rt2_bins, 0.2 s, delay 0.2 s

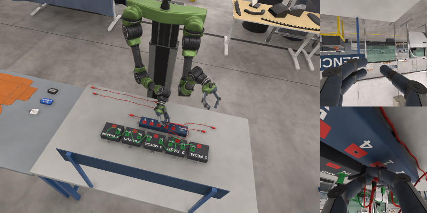R 568 171 72, 48 45 -76, -79 59 -15, 0, tips 0 -7 143, 12 -5 141, -12 13 146. L 570 423 378, 91 28 -31, -25 96 13, 23, tips 0 20 145, 12 -20 147, -12 -20 147. Base. Camera 1325 208 1203, -63 -8 -78, -22 97 8

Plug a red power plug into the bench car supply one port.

0 128 128 128 128 128 128 255 128 127 128 128 128 128 128 128 128 128 128 128 128 128 128 209 128 128 128 128 128 128 128 128 128 128 128 128
